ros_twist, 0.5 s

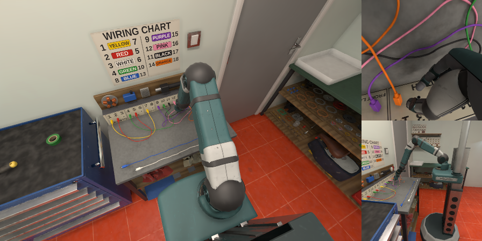R 702 -93 70, 79 -51 -33, 2 58 -82, 8, tips 17 31 124, 16 64 125, 6 44 66. Base. Camera 9 149 828, 57 -19 -80, -32 -95 0

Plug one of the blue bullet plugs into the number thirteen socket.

twist: {linear: {x: -0.139, y: 0.177, z: 0.012}, angular: {x: 1.14, y: -0.12, z: -0.99}}
gripper: {position: 0.008}
thumb: {thumb_x: -0.003, thumb_y: -0.002, thumb_z: 0.002}
index: {index_x: -0.002, index_y: -0.003, index_z: 0.000}
middle: {middle_x: 0.000, middle_y: -0.001, middle_z: 0.005}
cmd_vel: {linear: {x: -0.001, y: 0.000}, angular: {z: -0.001}}
